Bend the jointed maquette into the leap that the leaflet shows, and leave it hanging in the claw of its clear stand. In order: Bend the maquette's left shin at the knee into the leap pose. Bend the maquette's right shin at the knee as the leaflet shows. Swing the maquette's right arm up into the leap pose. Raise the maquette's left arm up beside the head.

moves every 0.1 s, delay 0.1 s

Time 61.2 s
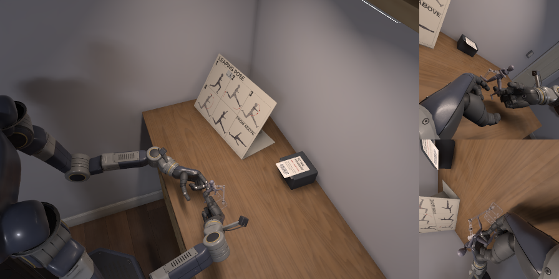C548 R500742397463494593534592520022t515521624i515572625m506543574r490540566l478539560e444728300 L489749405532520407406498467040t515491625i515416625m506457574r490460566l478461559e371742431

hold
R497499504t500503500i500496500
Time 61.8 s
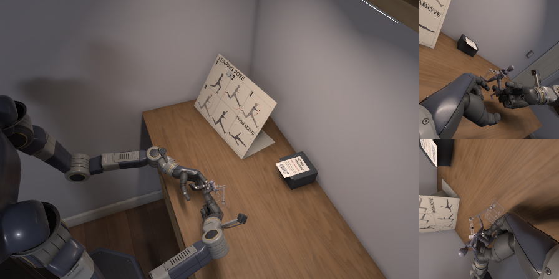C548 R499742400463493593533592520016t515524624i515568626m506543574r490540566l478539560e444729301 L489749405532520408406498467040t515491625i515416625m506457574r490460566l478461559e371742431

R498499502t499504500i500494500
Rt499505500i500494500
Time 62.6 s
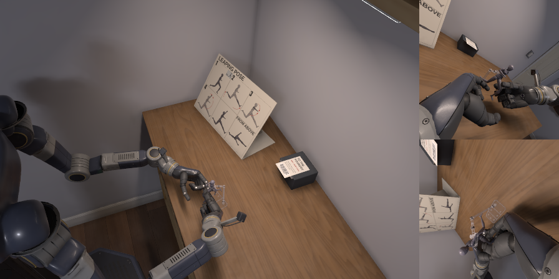C548 R498741401463493593533592520002t515533625i516556627m506543574r490540566l478539560e444729301 L489749405532520407406498467040t515491625i515416625m506457574r490460566l478461559e371742431

Rt501513496i502488495m500500497r500500497l501500497
Rt502519494i503487494
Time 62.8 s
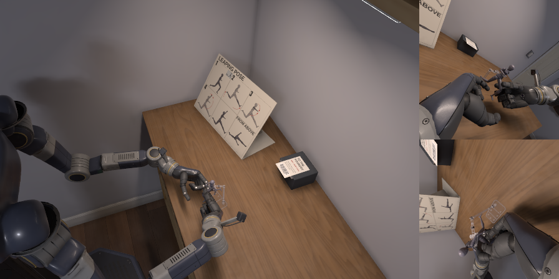C548 R498741401463493593533592520002t515531625i517552626m506543574r490540566l479539559e444729301 L489749405532520407406498467040t515491625i515416625m506457574r490460566l478461559e371742431

Rt502519493i502489494m500500497r500500497l501500497
Rt502518494m500500497r500500497
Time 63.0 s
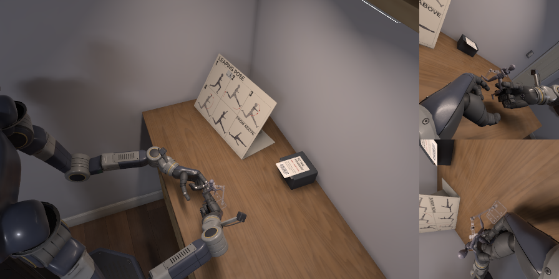C548 R498742401463493593533592520001t515531625i518551625m506543571r490540563l479539557e444729301 L489749405532520407406498467040t515491625i515416625m506457574r490460566l478461559e371742431

Rt502518494i501488494m500500497r500500497l500500498
Rt502514495i502485493m500500497r500500497l500500498
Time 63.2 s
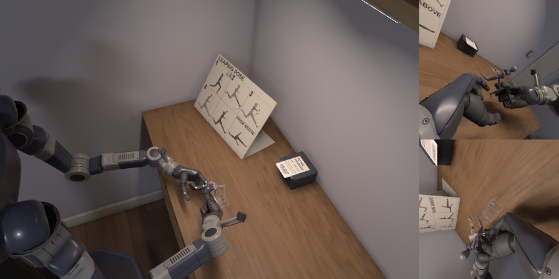C548 R498741401463493593533592520000t515534624i517554626m506543570r490540562l479539556e444729301 L489749405532520407406498467040t515491625i515416625m506457574r490460566l478461559e371742431

hold
Rm500500497r500501497l500501498
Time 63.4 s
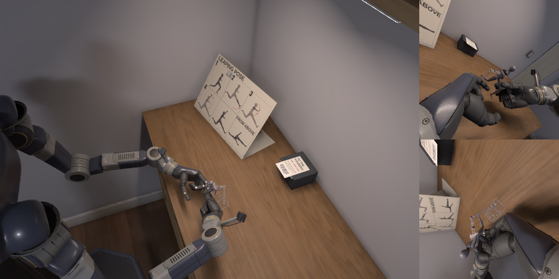C548 R498741401463493593533592520000t514534624i517554625m506543568r490540560l479539554e444729301 L489749405532520407406498467040t515491625i515416625m506457574r490460566l478461559e371742431

hold
Rt503515495i503486494m500500497l500501498 L503498497
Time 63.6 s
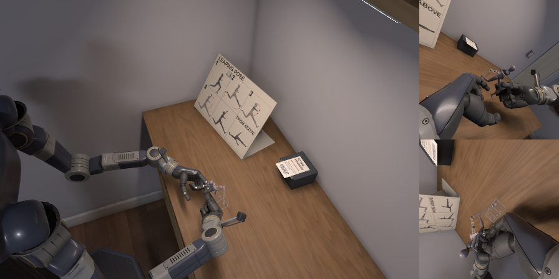C548 R498741401463493593533592520000t514534624i516553625m506544567r490540559l479540553e444729301 L489749405532520407406498467040t515491625i515416625m506457574r490460566l478461559e371742431

Rm500501498r499501499 L508497494500500501500
L506498490
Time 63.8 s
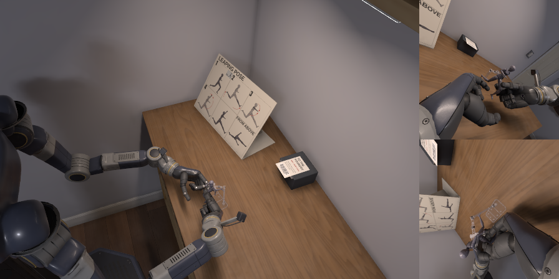C548 R498741401463493593533592520000t515534624i517554625m506544565r490541557l479540552e444729301 L490749404532520407406498467040t515491625i515416625m506457574r490460566l478461559e371742431

L499500487
Ri501485494m500501499r500501499l500501499 L491502487
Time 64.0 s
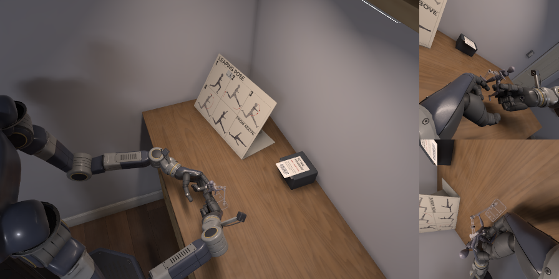C548 R498742401463493593533592520000t515534624i518554625m506544564r490541557l478541552e444729301 L492749402532520407406497467040t515491625i515416625m506457574r490460566l478461559e372742430

L486503492
L482503495
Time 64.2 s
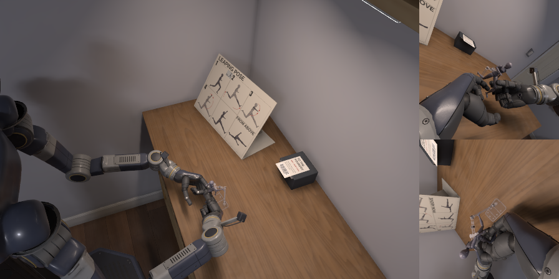C548 R498742401463493593533592520000t515534624i519554625m506545563r490542556l478541551e444729301 L490749399532521408406497467040t515491625i515415625m506457574r490460566l478461559e370743429

L481501496
L481496496
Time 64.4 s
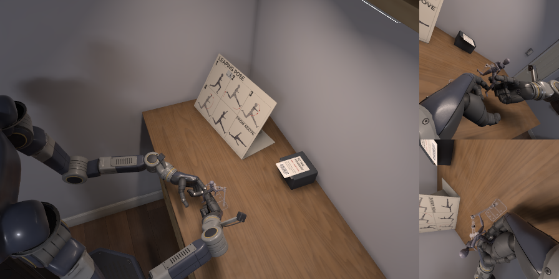C548 R498741401463493593533592520000t515534624i519554626m506545563r490542556l478542551e444729301 L487750398532520408406497467040t515491625i515415625m506457574r490460566l478461559e368743428

L482492497i500501500
L486491498
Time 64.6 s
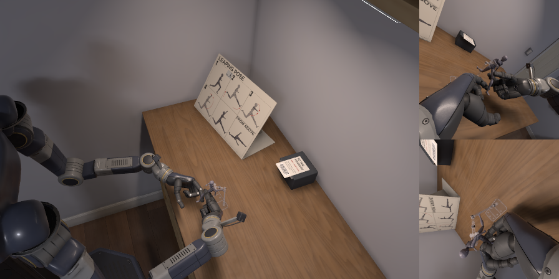C548 R498741401463493593533592520000t516534624i519554626m506545563r490542556l478542551e444729301 L482749397532520408406497467040t515491625i515415625m506457574r490460566l478461559e362745426

L491491499
R499499500 L495493500
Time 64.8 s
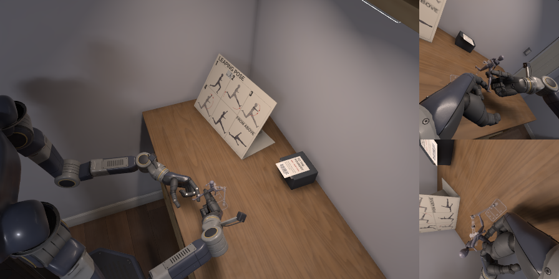C548 R498741401463493593533592520000t516534624i519554626m506545563r490542556l478542551e444729301 L480748397532520408406497466040t515491625i515415625m506457574r490460566l478461559e361746426

Li500502500
hold
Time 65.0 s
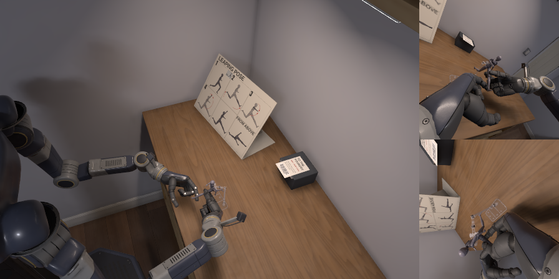C548 R498741401463493593533592520001t516534624i519554626m506545563r490542556l478542551e444729301 L479746397532520408406497467040t515491625i515415625m506457574r490460566l478461559e360746426

hold
Rt502515496r500501500 L504505504
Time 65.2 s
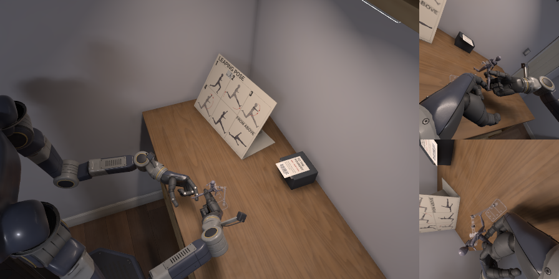C548 R498741401463493593533592520001t516534624i519554626m506545563r490542556l478542551e444729301 L479746397532520408406497467040t515491625i515416625m506457574r490460566l478461559e361746426

L510511508
L516513512
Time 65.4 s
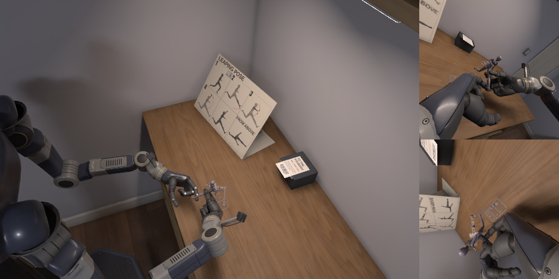C548 R498741401463493593533592520000t516534624i519554626m506545563r490542556l478542551e444729301 L480747397532520407406497467040t515491625i515416625m506457574r490460566l478461559e361745426

L519514514i500499500
L521514514
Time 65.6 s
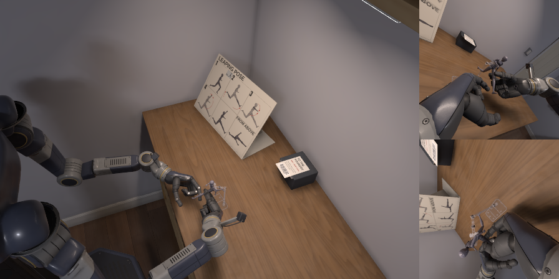C548 R498741401463493593533592520000t516534624i519554626m506545563r490543556l478542551e444729301 L484751401532520407406497467039t515491625i515417625m506457574r490460566l478461559e367744429

L522512513500500499500
L522509513
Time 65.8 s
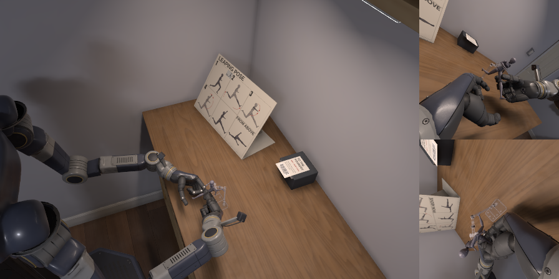C548 R498741401463493593533592520000t516534624i519554626m506545563r490543556l478542551e444729301 L489754404532520407406498467040t515491625i515416625m506457574r490460566l478461559e373741430

L521504512
Rt503514495 L519496508
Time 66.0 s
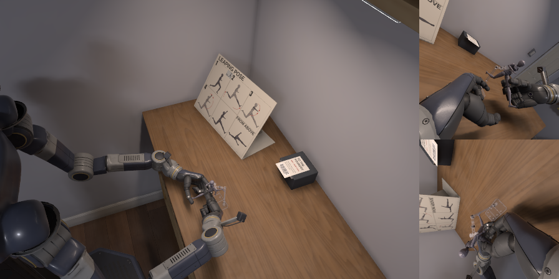C548 R498741401463493593533592520000t516534624i519554626m506545563r490543556l478542551e444729301 L495756406532520407406498467040t515491625i515416625m506457574r490460566l478461559e379739432

L516490505
L511487504
